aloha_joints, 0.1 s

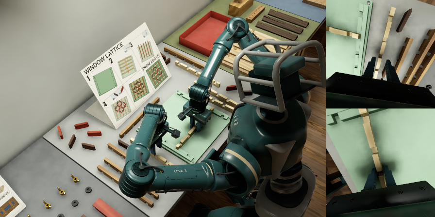R joints 119 13 -114 119 -71 63 7, 314 -8 27, 0 0 -100, 100 -2 0, 22. L joints 125 52 -119 124 -73 78 -115, 364 202 71, 0 0 -100, 1 100 0, 28. Torso joints 249. Base. Camera -140 805 1161, 41 -53 -74, -80 -60 -1
[2.183, 0.907, -2.080, 2.169, -1.266, 1.365, -2.015, 0.26, 2.072, 0.223, -1.982, 2.076, -1.243, 1.104, 0.117, 0.20, 0.249, 0.000, 0.000, 0.000]

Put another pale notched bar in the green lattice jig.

[2.161, 0.898, -2.090, 2.170, -1.288, 1.353, -2.015, 0.26, 2.078, 0.227, -1.974, 2.076, -1.233, 1.112, 0.113, 0.20, 0.249, 0.000, 0.000, 0.000]
